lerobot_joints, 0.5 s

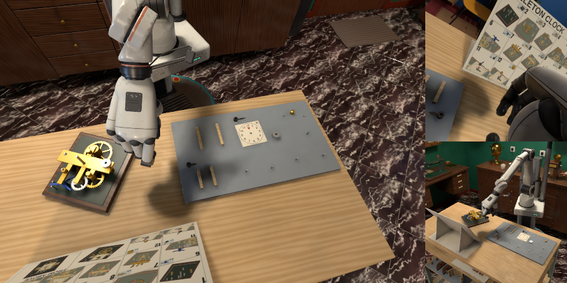R joints 26 0 119 -23 29 15, 558 -249 110, 0 -2 -100, 81 -59 1, 18, tips 24 39 154, 24 95 156, 9 62 105, -14 57 94, -30 56 85. Torso joints 391. Base. Camera 870 -300 661, -38 30 -87, 55 83 5
{"j1.pos": 26.0, "j2.pos": 0.4, "j3.pos": 118.7, "j4.pos": -23.4, "j5.pos": 28.7, "j6.pos": 15.1, "grip.pos": 13, "thumb_x.pos": 23.9, "thumb_y.pos": 38.8, "thumb_z.pos": 154.4, "index_x.pos": 24.0, "index_y.pos": 95.1, "index_z.pos": 156.1, "middle_x.pos": 9.2, "middle_y.pos": 61.6, "middle_z.pos": 105.0, "ring_x.pos": -14.1, "ring_y.pos": 57.3, "ring_z.pos": 94.0, "little_x.pos": -30.1, "little_y.pos": 55.8, "little_z.pos": 84.6, "t1.pos": 391.1, "forward.pos": 0.0, "left.pos": 0.0, "turn_left.pos": 0.0}

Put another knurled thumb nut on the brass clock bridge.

{"j1.pos": 9.0, "j2.pos": 0.9, "j3.pos": 118.2, "j4.pos": -41.8, "j5.pos": 36.0, "j6.pos": 41.5, "grip.pos": 13, "thumb_x.pos": 23.9, "thumb_y.pos": 38.5, "thumb_z.pos": 154.4, "index_x.pos": 23.8, "index_y.pos": 95.2, "index_z.pos": 156.0, "middle_x.pos": 9.2, "middle_y.pos": 61.6, "middle_z.pos": 105.1, "ring_x.pos": -14.1, "ring_y.pos": 57.3, "ring_z.pos": 94.2, "little_x.pos": -30.4, "little_y.pos": 55.8, "little_z.pos": 84.7, "t1.pos": 391.1, "forward.pos": 0.0, "left.pos": 0.0, "turn_left.pos": 0.0}
